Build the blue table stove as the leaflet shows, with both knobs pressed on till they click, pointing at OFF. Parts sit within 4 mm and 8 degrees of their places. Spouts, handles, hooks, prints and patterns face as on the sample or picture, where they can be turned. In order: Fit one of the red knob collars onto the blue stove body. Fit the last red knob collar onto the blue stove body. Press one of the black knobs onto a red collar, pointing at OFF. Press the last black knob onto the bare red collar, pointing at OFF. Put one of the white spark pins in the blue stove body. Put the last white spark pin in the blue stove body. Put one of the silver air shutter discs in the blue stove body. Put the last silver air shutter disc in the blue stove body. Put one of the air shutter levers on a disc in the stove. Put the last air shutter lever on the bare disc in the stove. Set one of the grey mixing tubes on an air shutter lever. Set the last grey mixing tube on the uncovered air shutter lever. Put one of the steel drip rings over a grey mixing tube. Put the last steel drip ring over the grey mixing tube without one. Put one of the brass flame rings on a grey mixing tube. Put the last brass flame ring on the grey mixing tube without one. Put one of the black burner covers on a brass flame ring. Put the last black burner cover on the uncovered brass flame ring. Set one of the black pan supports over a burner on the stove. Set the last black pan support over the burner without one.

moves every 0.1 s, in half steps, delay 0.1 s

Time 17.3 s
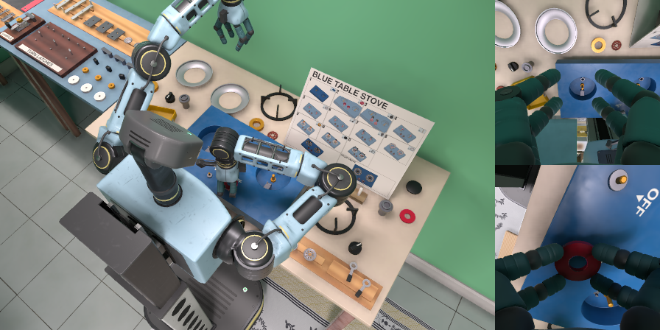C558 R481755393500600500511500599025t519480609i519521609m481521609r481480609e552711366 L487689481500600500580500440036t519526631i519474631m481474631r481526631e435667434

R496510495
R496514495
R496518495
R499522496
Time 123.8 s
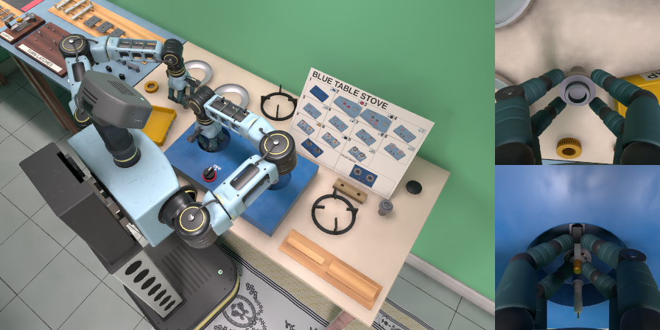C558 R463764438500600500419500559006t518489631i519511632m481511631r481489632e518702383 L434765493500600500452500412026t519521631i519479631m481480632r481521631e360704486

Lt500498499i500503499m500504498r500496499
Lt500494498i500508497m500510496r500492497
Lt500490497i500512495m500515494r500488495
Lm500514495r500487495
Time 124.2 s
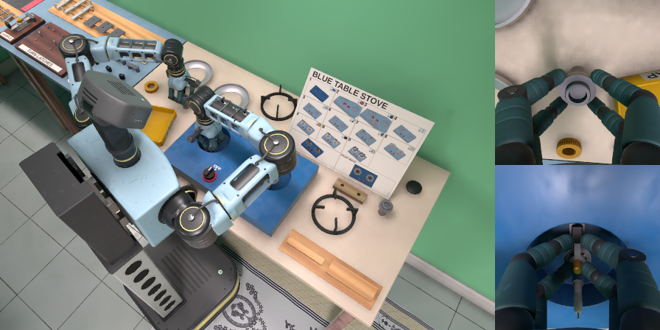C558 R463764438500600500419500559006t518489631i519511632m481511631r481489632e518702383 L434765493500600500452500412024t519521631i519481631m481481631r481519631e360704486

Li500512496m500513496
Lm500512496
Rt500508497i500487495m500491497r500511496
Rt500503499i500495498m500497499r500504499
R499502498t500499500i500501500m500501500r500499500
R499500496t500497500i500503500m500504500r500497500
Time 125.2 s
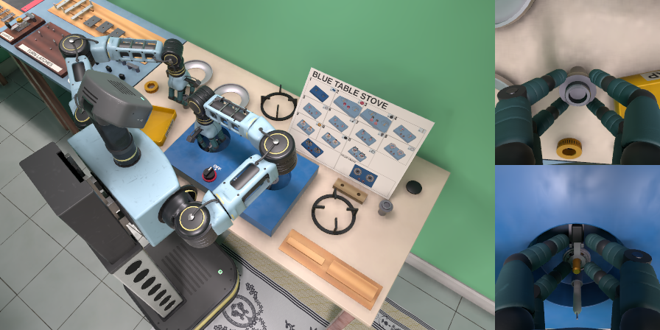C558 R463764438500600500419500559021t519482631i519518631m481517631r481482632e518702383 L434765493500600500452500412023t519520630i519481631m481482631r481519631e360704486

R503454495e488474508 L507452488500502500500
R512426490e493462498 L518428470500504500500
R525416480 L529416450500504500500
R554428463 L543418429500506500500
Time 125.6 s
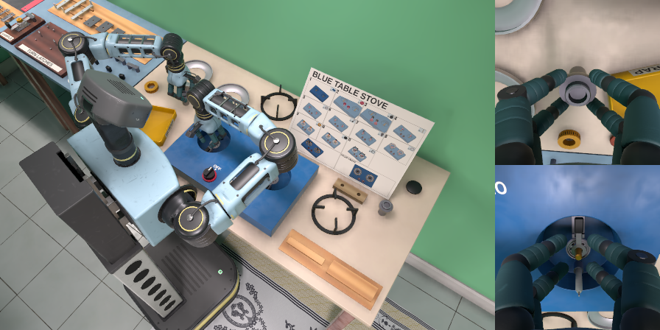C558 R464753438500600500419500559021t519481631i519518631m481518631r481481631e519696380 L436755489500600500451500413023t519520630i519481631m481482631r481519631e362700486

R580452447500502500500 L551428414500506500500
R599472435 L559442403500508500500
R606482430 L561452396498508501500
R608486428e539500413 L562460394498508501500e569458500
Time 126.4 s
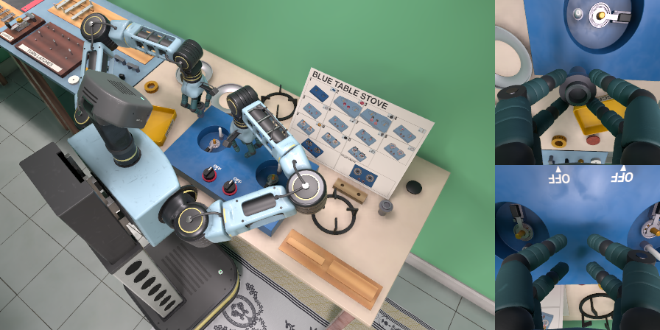C558 R498743416500600500420499560021t519481631i519518631m481518631r481481631e534696346 L457739455500600501444501417023t519520630i519481631m481482631r481519631e390684486

R608490428 L557530404
R608490428 L541548429
R608492428499502498500 L527554457499504498500
R608490428 L511542480
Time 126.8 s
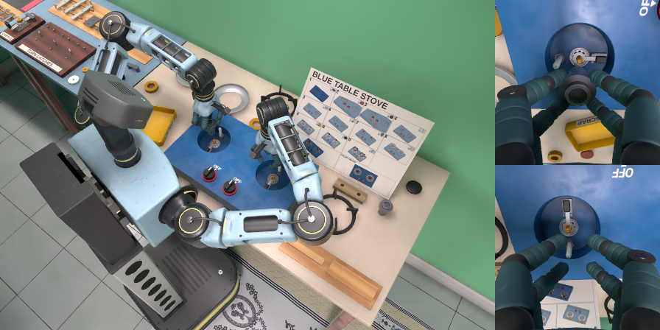C558 R517741404499600500421499561021t519481631i519518631m481518631r481481631e535700329 L465745442500600500441500419023t519520630i519481631m481482631r481519631e404683483

R608490428
R608490428499502498500
R610492427e487500456 L501502498
R608492430e487498464
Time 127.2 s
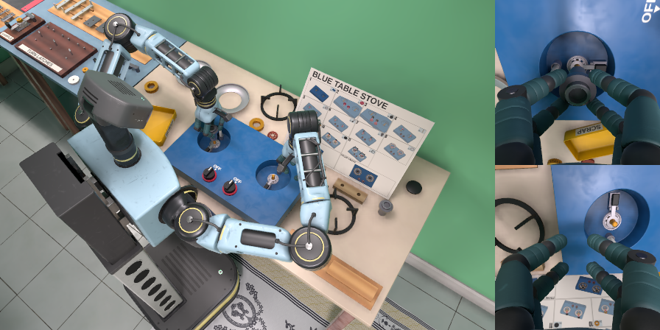C558 R536739393499600501421499562021t519481631i519518631m481518631r481481631e532702316 L465748442500600500441500420023t519520630i519481631m481482631r481519631e404684483

R605492431498502499500
R588494440 L501500498
R571496452
R543500470
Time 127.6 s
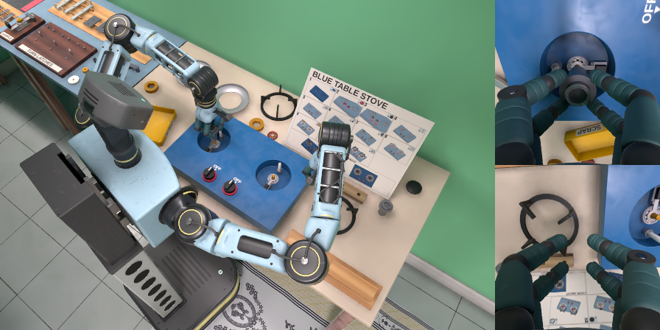C558 R552737382499600500422499562021t519481631i519518631m481518631r481481631e530703310 L465748442501600500440500420023t519520630i519481631m481482631r481519631e404685483

R521502485
hold
hold
hold
L501508498501500502500
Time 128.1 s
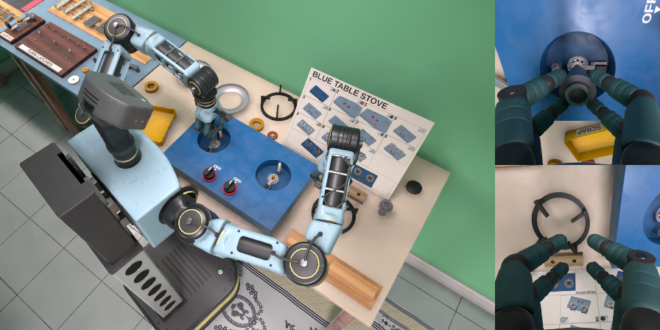C558 R554737381500600500422500562021t519481631i519518631m481518631r481481631e530703310 L465748442501600500440500420023t519520630i519481631m481482631r481519631e404685483

L501514498
L499520498
L499522498
L499522498
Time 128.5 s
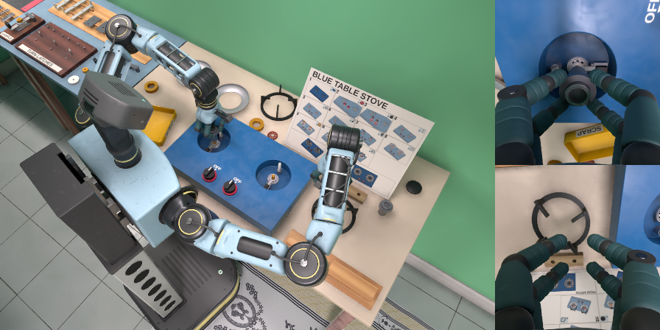C558 R554737381500600500422500562021t519481631i519518631m481518631r481481631e530703310 L465750442500600500440500420023t519520630i519481631m481482631r481519631e405686484

L499522498
L501522498e490506507
L501518496e490504507
L501512496e487502506
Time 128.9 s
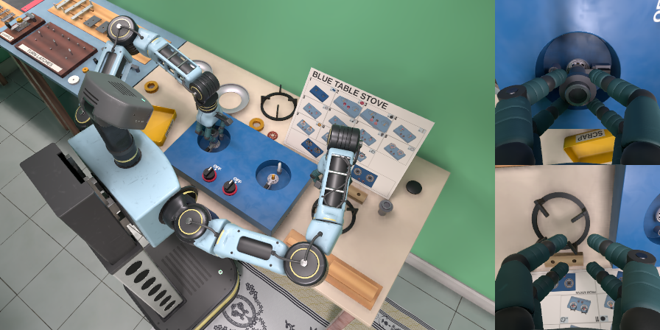C558 R554737381500600500422500562021t519481631i519518631m481518631r481481631e530703310 L465753442500600500441500420023t519520630i519481631m481482631r481519631e406687484

hold
hold
hold
hold
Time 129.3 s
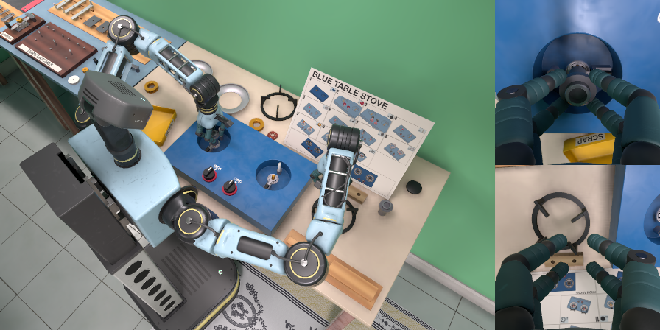C558 R554737381500600500422500562021t519481631i519518631m481518631r481481631e530703310 L465755442500600500440500420023t519520630i519481631m481482631r481519631e406687484

R504518493500502500500t500488500i500512500m500512500r500488500 L501504498t500496499i500506498m500506498r500494498
R505536488502504499500t500480500i500520500m500520500r500480500 Lt500499500i500499500m500499500r500499500
R507556483502512499500t500482500r500482500 Lt500502500i500498500m500498500r500502500
R509566483502520499500 Lt500504500i500497500m500497500r500504500
R508566485500520500500
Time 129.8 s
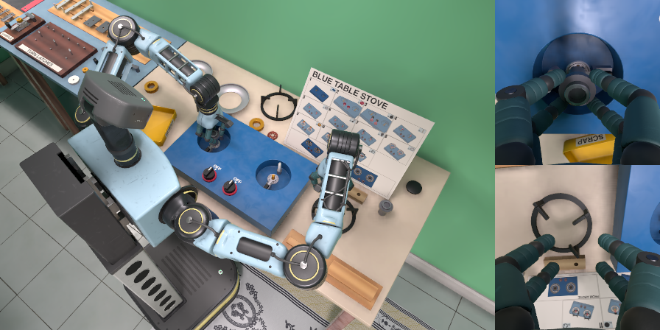C558 R555743379500600500425500566055t519464631i519535631m481535632r481465631e529705307 L465755442500600500440500420026t519521631i519479631m481480631r481520631e406687484

R505554490500516500500 L499498498i500498500m500498500
R503534495 L499474498t499500500
L497450503500498500500t499500500m500497500r500502500
R501506496 L487444533500494500500i500499500
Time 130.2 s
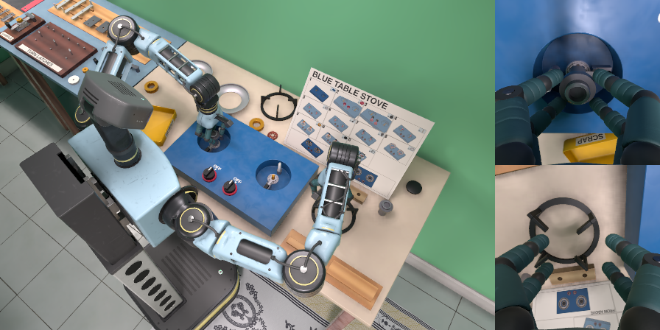C558 R556752378500600500431500572060t519462631i519538631m481538631r481462631e529707306 L465753442500600500441500420031t519524631i519477631m481478631r481523631e405685484

L475454568500490500500t500501500i500499500
L463470601500486500500
L455482616501480502500i500499500e394522521
L453488621501476502500e398524514
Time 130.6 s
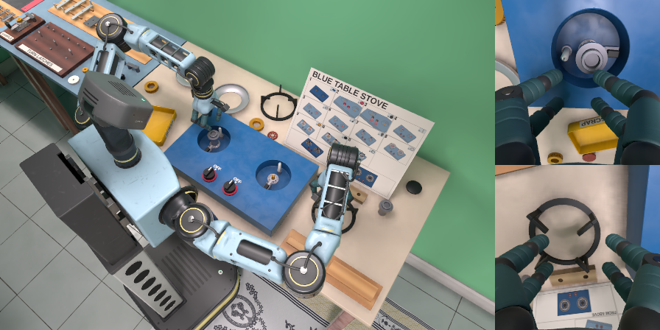C558 R556752378500600500431500572060t519462631i519538631m481538631r481462631e529707306 L461745454500600499446500416032t518524631i519476631m481476631r481524631e391687487

L455488620501472502500e404524508
L455488620502472501500e414528505
L453490621502470501500e423526500
L453492621502468501500
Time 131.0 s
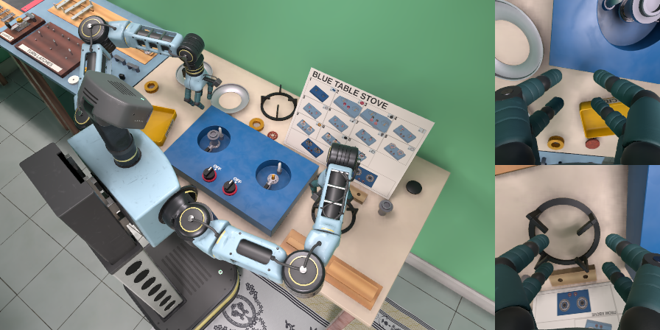C558 R556752378500600500431500572060t519462631i519538631m481538631r481462631e529707306 L453743476500600499460499408033t518524631i519476631m481476631r481524631e378690488

L453492623502468501500
L453490621502468501500
L453490623502468501500
L453490621502468501500
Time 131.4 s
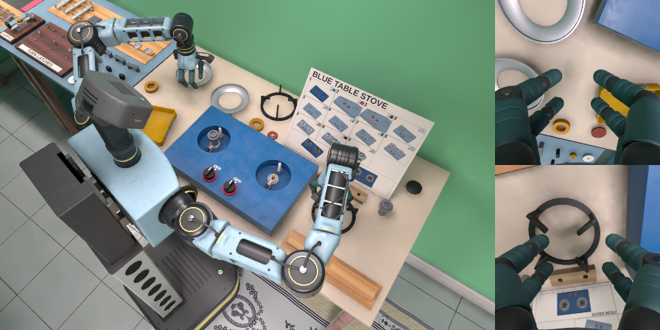C558 R556752378500600500431500572060t519462631i519538631m481538631r481462631e529707306 L445741497500600499478499402033t518524631i519476631m481476631r481524631e370694487

L453490623502468501500
L453490623502470501500
L453490621502470501500e505502503
L455492620502474501500e516498504
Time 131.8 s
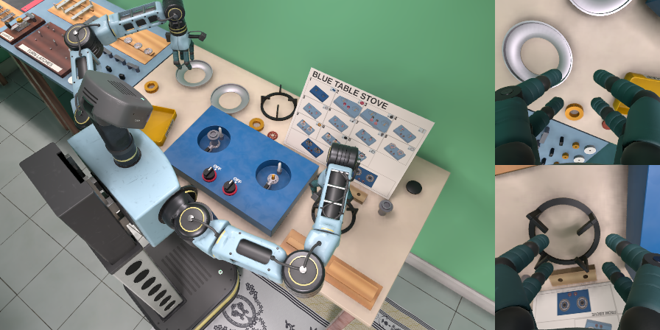C558 R556752378500600500431500572060t519462631i519538631m481538631r481462631e529707306 L436739519501600498496498400033t518524631i519476631m481476631r481524631e369695487

L455492616502476501500e526494505
L461494599502482501500
L469494576504488501500
L480496546504494501500
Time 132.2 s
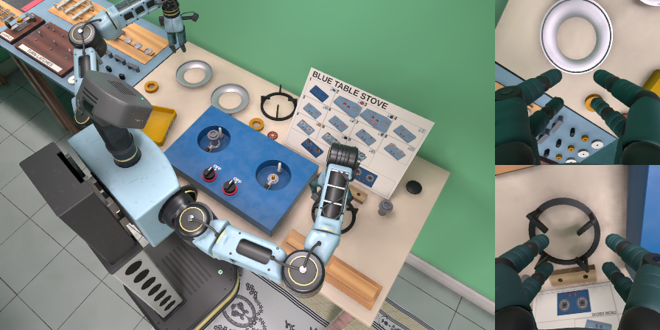C558 R556752378500600500431500572060t519462631i519538631m481538631r481462631e528707306 L429737538501600498510498400033t518524631i519476631m481476631r481524631e374694488

hold
hold
hold
hold
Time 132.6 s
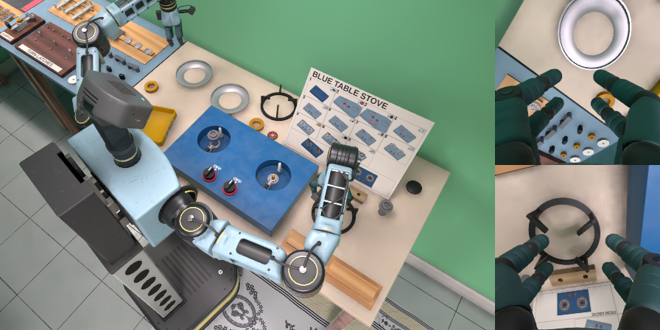C558 R556752378500600500431500572060t519462631i519538631m481538631r481462631e528707306 L427737543500600499511499401033t518524631i519476631m481476631r481524631e374694488

B501497501
B503488505
L503500495 B507475511
L506498492501500502500 B511462517
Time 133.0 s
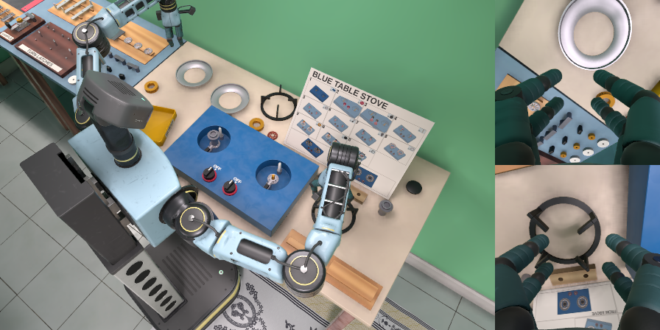C558 R558751378500600500430500571060t519462631i519538631m481538631r481462631e534707305 L427737542501600499512499401033t518524631i519476631m481476631r481524631e377694485

B514451522
B516444525
B518441526
B518440526
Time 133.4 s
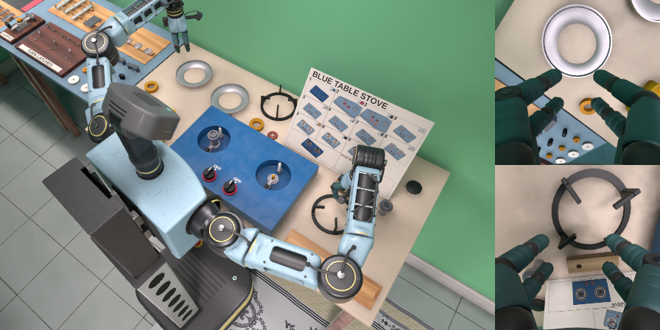C558 R575752376500600500426500567060t519462631i519538631m481538631r481462631e552707302 L435737532500600500518500402033t518524631i519476631m481476631r481524631e386694474

B517441524
B516447524
B513457520
B509469515
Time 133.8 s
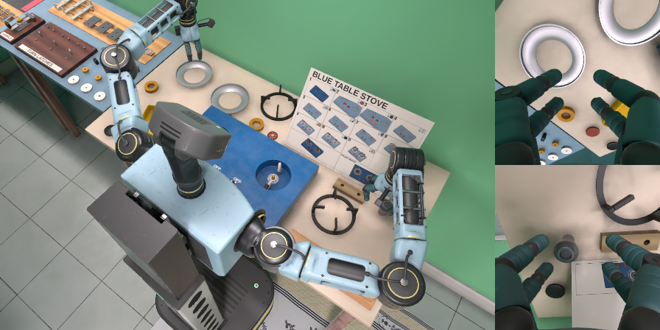C558 R599752376500600500421500561060t519462631i519538631m481538631r481462631e584707302 L447737520499600499526500403033t518524631i519476631m481476631r481524631e403694457

B505481509
hold
hold
hold
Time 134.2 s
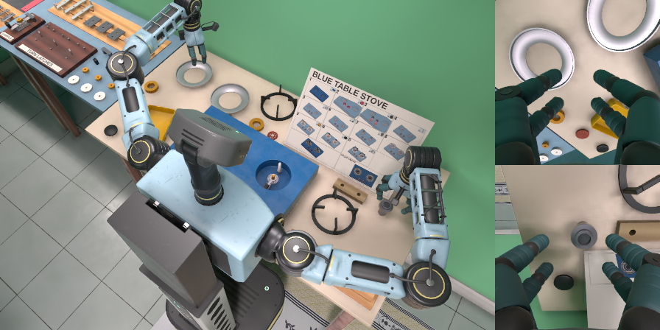C558 R605752376500600500419500559060t519462631i519538631m481538631r481462631e589707302 L449737516499600500528500404033t518524631i519476631m481476631r481524631e406694454

hold
hold
hold
hold
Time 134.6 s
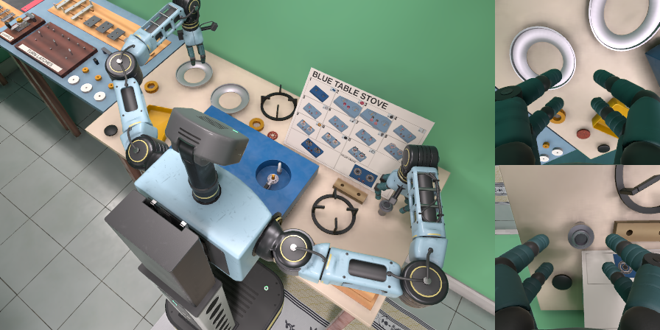C558 R604752377500600500419500559060t519462631i519538631m481538631r481462631e589707302 L449737517500600499528500404033t518524631i519476631m481476631r481524631e406694454

hold
R496508501t500505500i500495500m500495500r500505500
R492518502
R491536505t500505500i500495500r500505500
